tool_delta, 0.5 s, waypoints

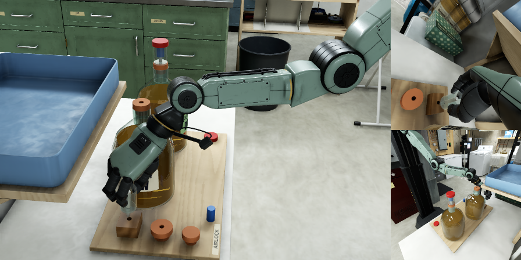R -137 655 799, -24 95 21, -66 0 -75, 27, tips 20 34 148, 32 81 150, 7 80 149, -14 49 73. Base. Camera 780, 1 52 85, 100 -2 0

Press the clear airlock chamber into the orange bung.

R477464399494504472485t503530489i497483495m500485494r500502495 B500500500
